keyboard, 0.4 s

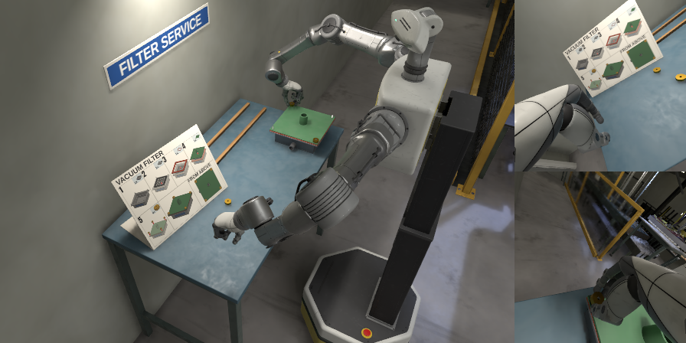R 176 1149 1752, 0 100 0, 95 0 31, 19, tips 16 32 134, 26 68 135, 6 68 135, -11 45 61. L -87 1076 846, 0 100 0, 88 0 -47, 9, tips 16 -33 134, 16 -69 135, 7 -47 80, -11 -44 71. Base. Camera 1250, 0 68 74, 100 0 0

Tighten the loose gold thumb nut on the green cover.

R> w1 e42 x15 thumb -1 0 0 ring -1 2 -1 L> x1
